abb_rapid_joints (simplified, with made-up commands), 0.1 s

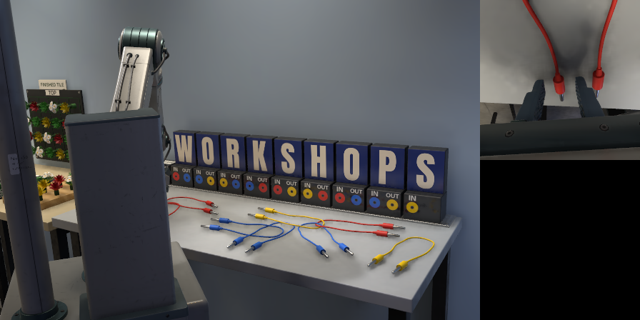R joints 23 40 10 104 3 62 -162, 464 -81 901, -38 26 -89, -57 -82 0, 38. Torso joints 542. Base. Camera -924 30 1371, 93 -27 -23, -29 -96 -5
MoveAbsJ [23.3,40.3,9.8,104.2,3.3,62.0,-162.2], v10, fine, tool0;
g_MoveTo 37.8;
Set_torso [542.2];
Set_base [0.0,0.0,0.0];

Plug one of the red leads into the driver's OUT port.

MoveAbsJ [23.2,40.9,9.7,104.0,3.3,61.6,-162.2], v30, fine, tool0;
Set_base [-0.1,0.0,0.0];
